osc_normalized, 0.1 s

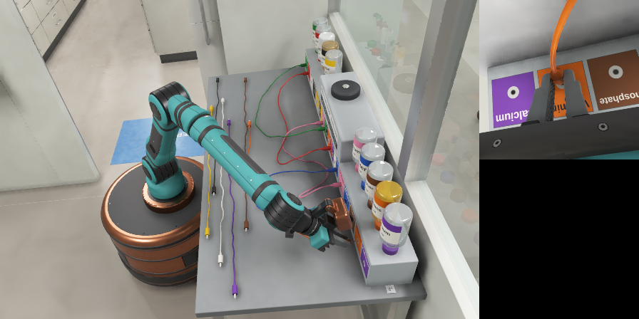R 836 -588 59, 72 11 -68, -14 99 0, 13. Camera 733 -1285 1031, -16 72 -68, 99 12 -11

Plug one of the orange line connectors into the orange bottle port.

[0.026, 0.004, -0.002, 0.000, 0.000, 0.000, 1.00]
